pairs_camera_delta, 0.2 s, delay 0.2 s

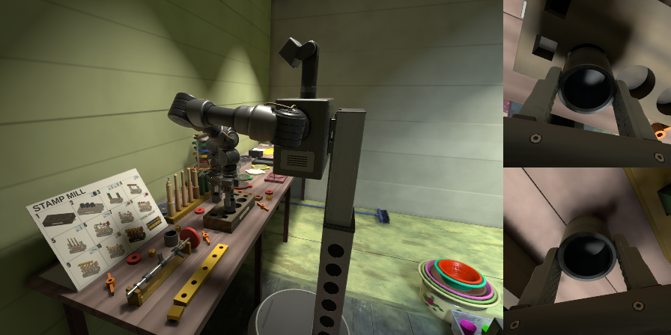R -197 154 1371, -1 96 29, -76 -20 62, 53. L -101 154 1123, -1 96 29, 18 -28 94, 53. Base. Camera 591, 1 -96 -29

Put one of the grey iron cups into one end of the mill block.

R: position x=+0 y=+0 z=+0 grip=-12 | L: position x=+0 y=+11 z=+3 rotation rx=+0.0 ry=+0.5 rz=+0.1 grip=-12 | base forward=+0 left=+0 turn_left=+0.0
